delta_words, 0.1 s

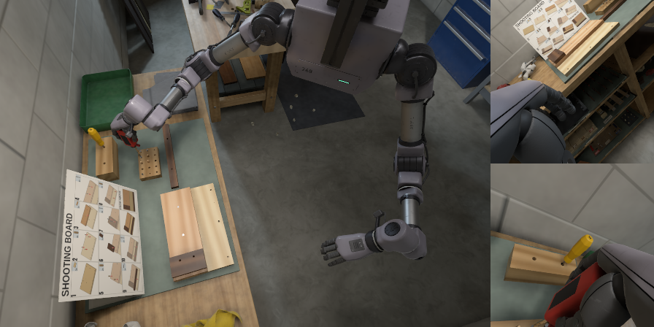R -446 906 626, 1 100 0, -96 1 27, 36, tips 15 23 124, 23 74 125, 5 74 126, -13 71 121, -32 68 110. L 345 948 209, 0 100 0, 100 0 8, 88, tips 15 5 124, 25 -98 126, 5 -98 125, -15 -99 122, -38 -94 107. Base. Camera 1109, 2 87 49, 100 -2 0

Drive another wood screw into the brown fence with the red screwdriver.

R right 1 down 4 tipaway 0 close 15t503532489i498478494m500486496r500494498l500501500 L right 0 open 1t501499500i500501500m500500500r500500500l499497499 B500500500
